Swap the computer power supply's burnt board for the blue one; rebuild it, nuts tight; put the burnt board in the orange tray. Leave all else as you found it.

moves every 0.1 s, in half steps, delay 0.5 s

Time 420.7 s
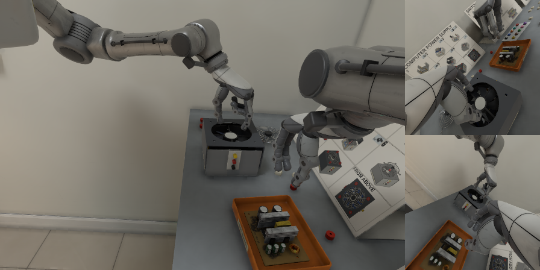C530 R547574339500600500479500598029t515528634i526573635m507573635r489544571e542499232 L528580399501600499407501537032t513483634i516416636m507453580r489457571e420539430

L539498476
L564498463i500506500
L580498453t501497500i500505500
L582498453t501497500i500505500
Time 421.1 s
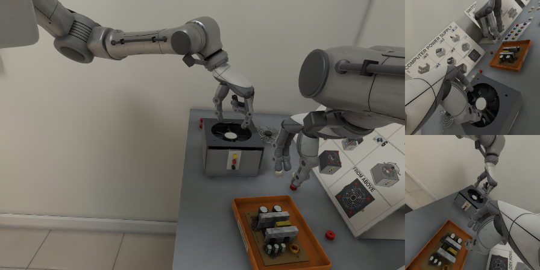C530 R547574340500600500479500598029t515528634i526573635m507573635r489544571e542499232 L528579399500600500407500537032t513482634i516416636m507453580r489457571e421539430

L570498459t501497500i500506500
L549502470t501497501i500505500
L531508481t501497501i500506500
L512514492t501496500i500506500
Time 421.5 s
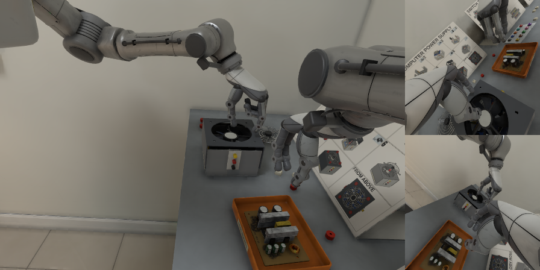C530 R547574339500600500479500598029t515528634i526573635m507573635r489544571e542499232 L538579394500600500407500537025t514479634i516422636m507453580r489457571e429538426

L502518496t501494500i500506500
L496522500t501494500i500506500e504498496
L496518500t501495500i501506500e504494502
L492518500500500500500t501495500i501506500e502494508
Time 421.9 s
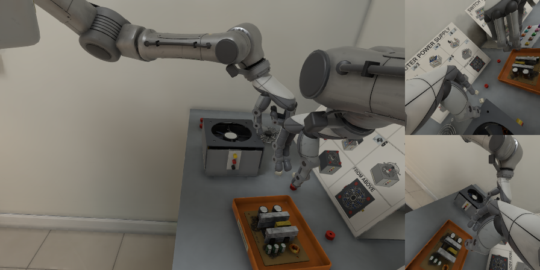C530 R548574339500600500479500598029t515528634i526573635m507573635r489544571e542499232 L552580386500600500407500537019t514475634i517428636m507453580r489457571e443533417

L490518500t501494500i501506500e498498510
L488518500i501506500
L488516498t501495500i501505499
L494514496t501495500i500504499
